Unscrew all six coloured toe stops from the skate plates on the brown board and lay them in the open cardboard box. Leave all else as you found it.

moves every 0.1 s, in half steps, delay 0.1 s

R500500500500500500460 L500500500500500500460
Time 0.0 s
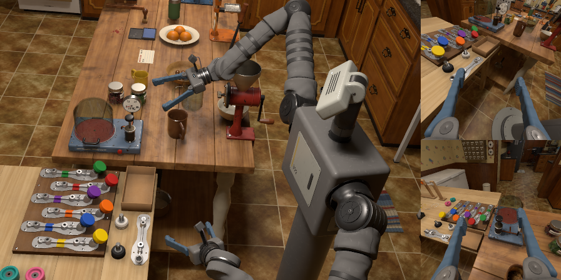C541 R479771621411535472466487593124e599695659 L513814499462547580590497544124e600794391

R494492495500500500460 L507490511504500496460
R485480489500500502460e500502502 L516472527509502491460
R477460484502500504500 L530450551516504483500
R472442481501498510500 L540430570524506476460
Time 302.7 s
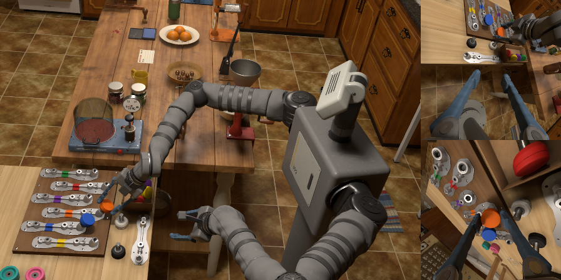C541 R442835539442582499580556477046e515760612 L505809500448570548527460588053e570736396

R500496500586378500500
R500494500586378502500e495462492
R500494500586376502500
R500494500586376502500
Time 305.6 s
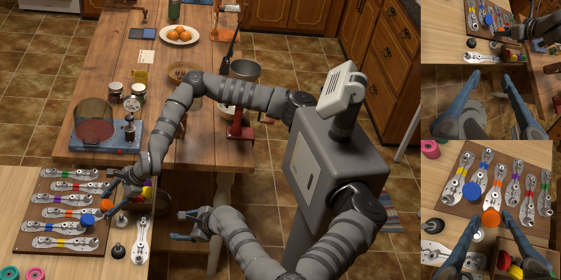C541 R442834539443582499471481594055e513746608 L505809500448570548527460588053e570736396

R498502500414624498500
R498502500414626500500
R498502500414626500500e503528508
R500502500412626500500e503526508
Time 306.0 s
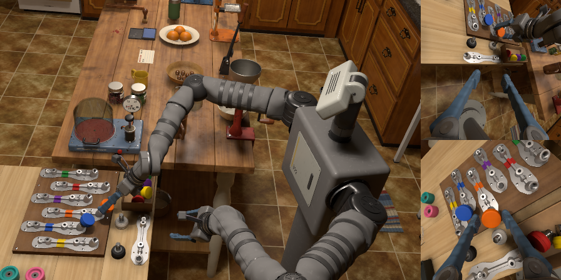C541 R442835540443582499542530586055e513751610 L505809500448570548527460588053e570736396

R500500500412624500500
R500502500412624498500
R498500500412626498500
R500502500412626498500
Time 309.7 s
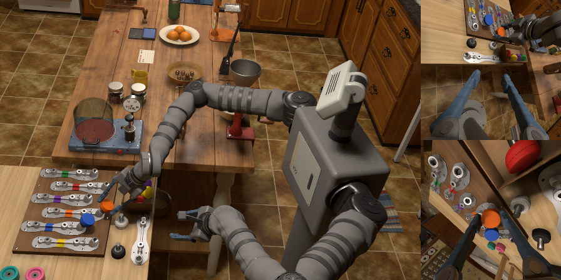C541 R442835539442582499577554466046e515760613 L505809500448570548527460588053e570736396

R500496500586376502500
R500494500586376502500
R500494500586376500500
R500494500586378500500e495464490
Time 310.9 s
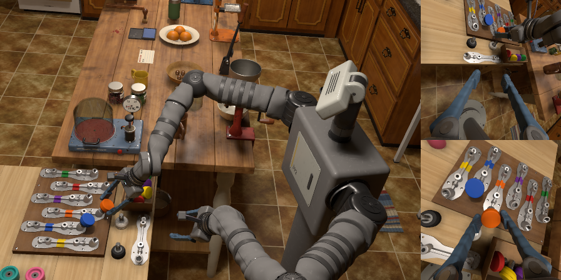C541 R442835540443582499445463575046e513745608 L505809500448570548527460588053e570736396

R502492498586376502500e498462482
R502492498572398502500
R502492500544436502500
hold
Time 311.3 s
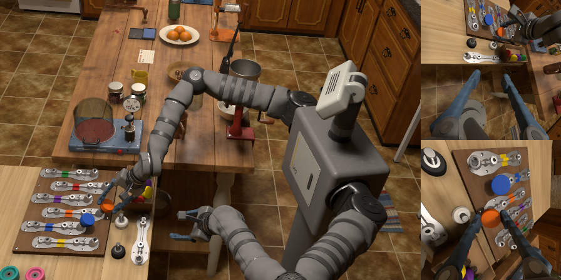C541 R442835540443582500418443504046e512740605 L505809500448570548527460588053e570736396

hold
R502492498
hold
R502492498500500502510
R502492498498502502509
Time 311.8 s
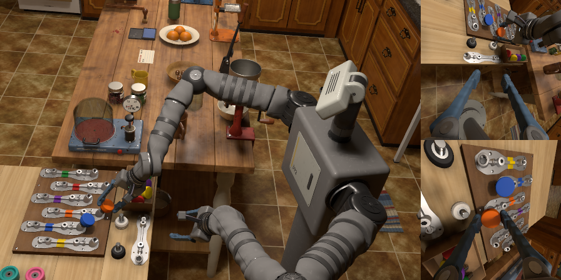C541 R442835540443582500418443496046e512740604 L505809500448570548527460588053e570736396

R502492498492512501500
R504498500468546499500
R502506504442582499500
R500506504424610499500
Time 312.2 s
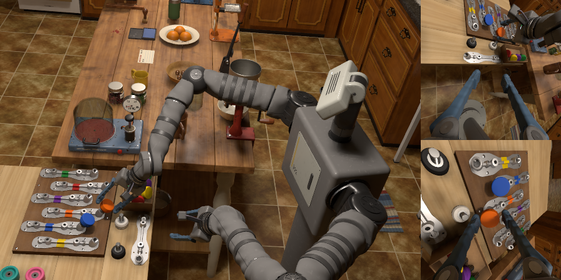C541 R442834539443582500419443513055e512739605 L505809500448570548527460588053e570736396

R500504502416622499500
R500504500412624498500
R500502500412626498500e503526514
R500502502412626498500e503526512
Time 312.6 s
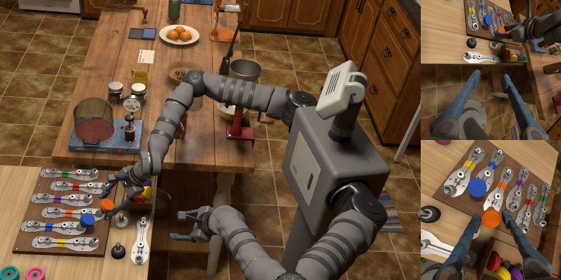C541 R442834539443582499454469583055e513745607 L505809500448570548527460588053e570736396

R498502500412626500500e503526510
R500504500412626500500
R500502500414626500500
R500502500414624498500
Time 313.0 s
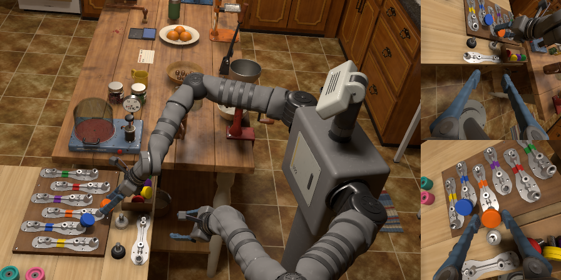C541 R442834539443582499525518595055e513749610 L505809500448570548527460588053e570736396

R498500500412624498500
R498502500412626498500
R498502500412626500500e505528508
R500500500412626500500e505526507
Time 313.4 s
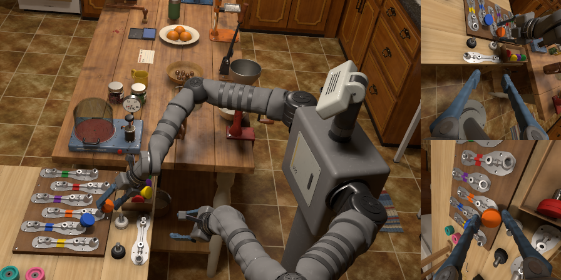C541 R442835539443582499577554535055e514755612 L505809500448570548527460588053e570736396

R500500502412626500500e505526507
R500500500412626498500
R500500500412626498500
R500500500412624498500
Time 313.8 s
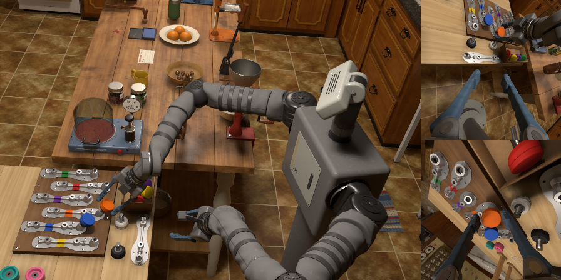C541 R442835539442582499571549449055e515760613 L505809500448570548527460588053e570736396

R500500502412624500500
R500500500412626500500e506530503
R500502500412626498500
R500500500412626498500
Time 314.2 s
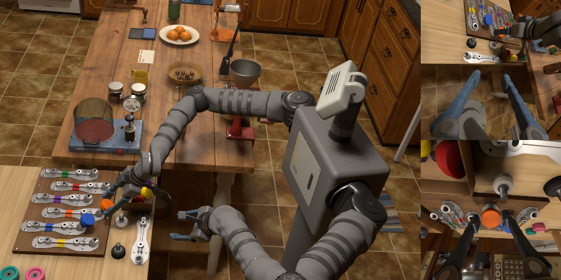C541 R442835540442581499512507401055e516766614 L505809500448570548527460588053e570736396

R500502500412624498500
R500500500414626498500e508532499
R500500500418618499500e508530497
R500498500442586501500e506520499
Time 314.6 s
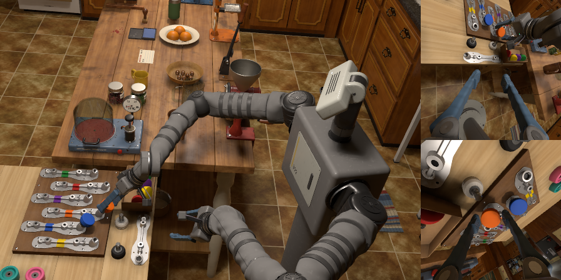C541 R442835540443582500444461427055e517772614 L505809500448570548527460588053e570736396

R500500500468546501500
hold
hold
hold
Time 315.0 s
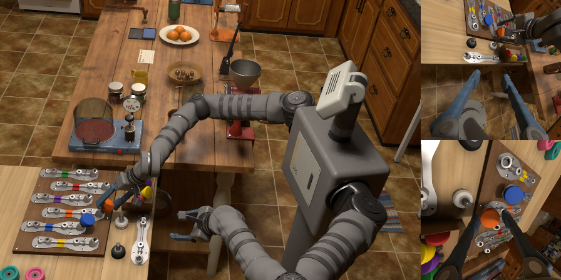C541 R442834539442582500427448455055e518774613 L505809500448570548527460588053e570736396

hold
R500502500502498500482
R500502500504494500500
R500500500510486499500
R500500500520472500500
R498498500540442502500
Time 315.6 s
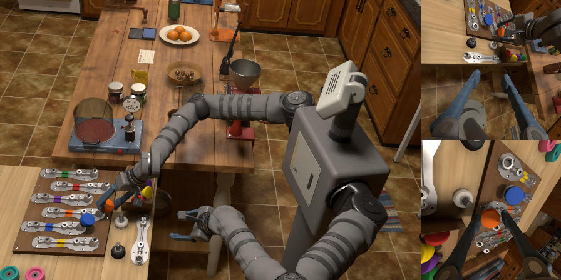C541 R442835540443582500428450452047e518774613 L505809500448570548527460588053e570736396

R498496500562410501500
R498496500578388501500e492464501
R498496500584380501500e490462501
R498496500586378502500e492462501
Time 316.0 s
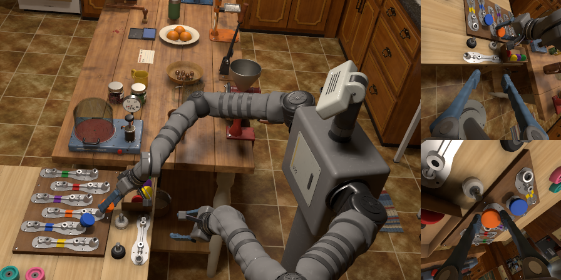C541 R442835540442582500459471414046e517771614 L505809500448570548527460588053e570736396

R498496500586376502500e492464499
R498496500586376502500e492464499
R498496500586376502500e492466497
R500496500586376502500e494466497
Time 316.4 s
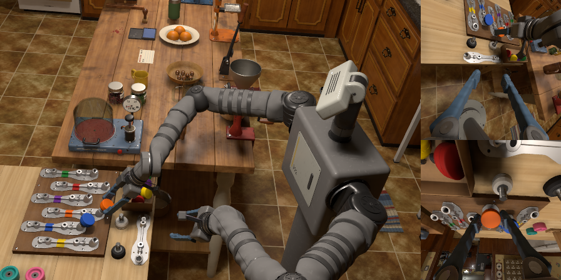C541 R442835540442582499528519406046e516765613 L505809500448570548527460588053e570736396

R500496500586376502500e494466495
R500496500586376502500
R500496500586376502500
R500494500586378502500
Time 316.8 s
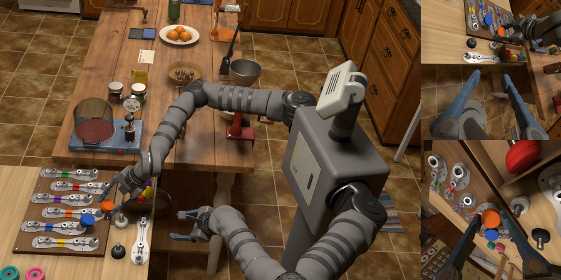C541 R442835539443582499577554466046e515759613 L505809500448570548527460588053e570736396

R500494500586378502500
R500494500586378502500e495464492
R502494500586376502500e495462490
R502494500586376502500
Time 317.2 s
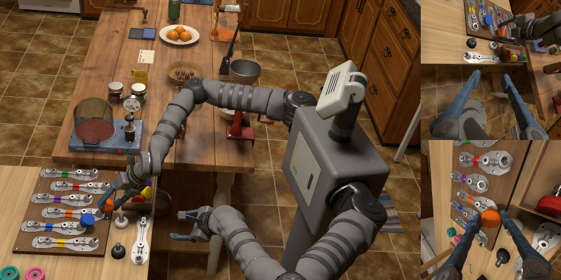C541 R442835540443582499571550551046e514755612 L505809500448570548527460588053e570736396

R502492500586376502500
R502492500586376502500
R502492500586376502500
R502492500586376502500
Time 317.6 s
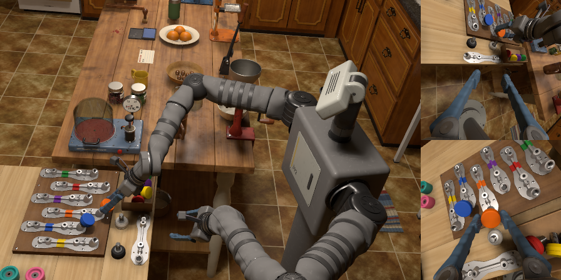C541 R442835540443582499512510599046e513749610 L505809500448570548527460588053e570736396

R502492500586376502500e497464486
R502492498586376502500
R502492498586376502500
R502492500586378502500
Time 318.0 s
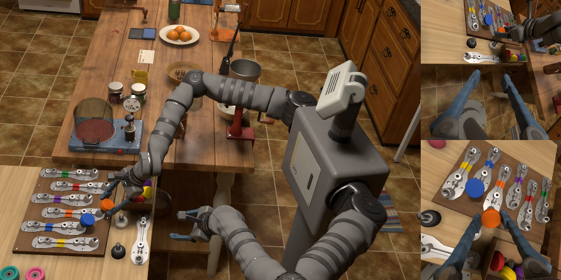C541 R442835540443582500445462575046e512744607 L505809500448570548527460588053e570736396

R502492500580384501500
R502492500558416501500
hold
hold
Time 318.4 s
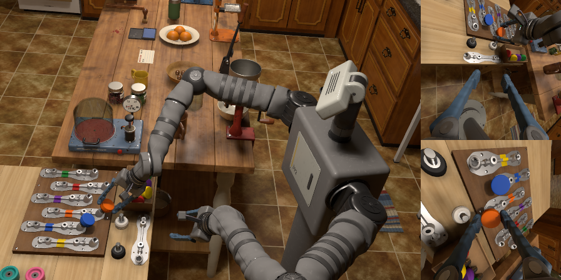C541 R442835540443582500418443505046e512740605 L505809500448570548527460588053e570736396

hold
hold
hold
R502492498498502500510
R502492498492512499509
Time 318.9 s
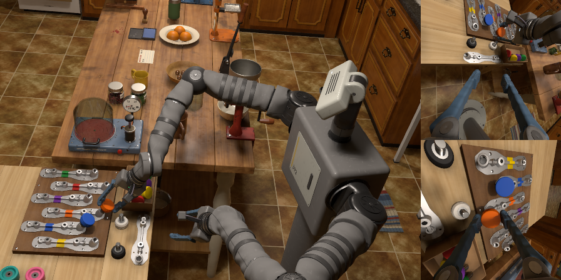C541 R442835540443582500418443496046e512740605 L505809500448570548527460588053e570736396

R502492498468546499500
R502492500442582499500
R504504502424610497500
R502508502416620499500e501526514
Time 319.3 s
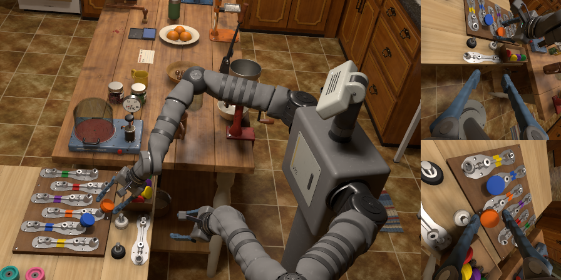C541 R442833539443582500422446532055e512741606 L505809500448570548527460588053e570736396

R502504500414624500500
R500504500412626500500
R500504502412626498500
R500504502412626498500
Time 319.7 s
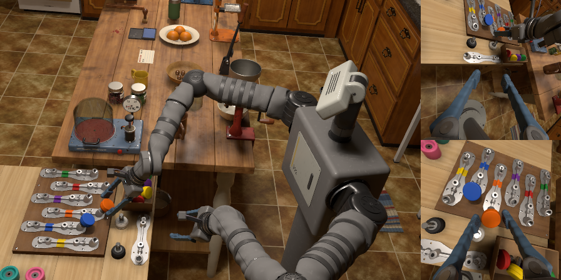C541 R442834539443582499471480594055e513745608 L505809500448570548527460588053e570736396

R500502500412626498500
R498502500412626500500e503526510
R498502500412626500500
R498500500414626500500
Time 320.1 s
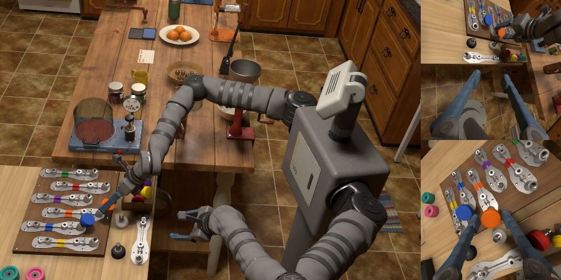C541 R442834540443582499542530586055e513751611 L505809500448570548527460588053e570736396

R500502500412624498500
R500500500412624498500
R500500500412626498500
R500500500412626498500e506528505
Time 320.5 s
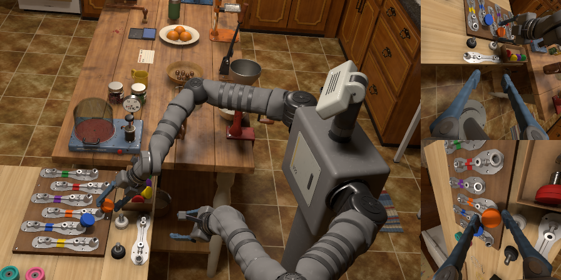C541 R442834539443582498581557514055e514756612 L505809500448570548527460588053e570736396

R500500500412626498500e504526504
R498500500412626500500e506528505
R500502500412626500500e506532503
R500500500414626498500
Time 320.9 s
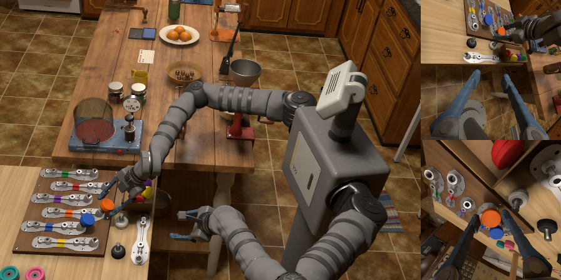C541 R442834539442582499560541431055e515761613 L505809500448570548527460588053e570736396

R500500500412624498500
R500500500412624498500
R500500502412626500500
R500500500412626500500e508532499
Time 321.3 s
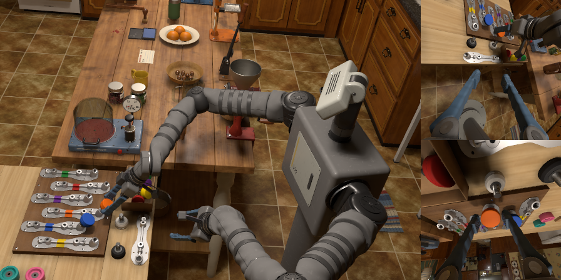C541 R442834539443582499494494400055e516767614 L505809500448570548527460588053e570736396

R500500500414626500500e506530499
R500500500418618499500e506528497
R500500500440584499500e506522499
R500502500468546499500
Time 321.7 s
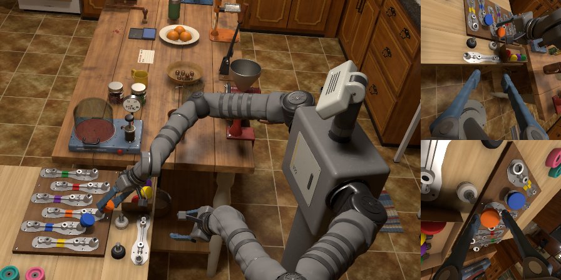C541 R442834539443582500433453442055e518772613 L505809500448570548527460588053e570736396

hold
hold
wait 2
R500500500502498500482
R500500500504494500500
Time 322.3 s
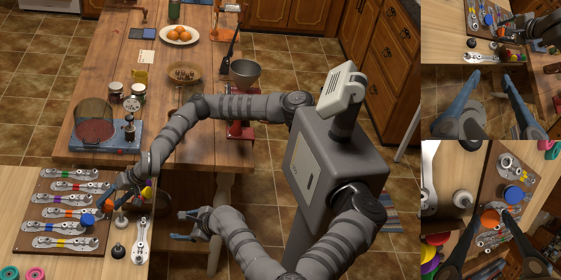C541 R442834539443582500427449455055e518774613 L505809500448570548527460588053e570736396

R500500500510486501500
R500500500520472500500
R500500500540442500500
R498498500562410501500
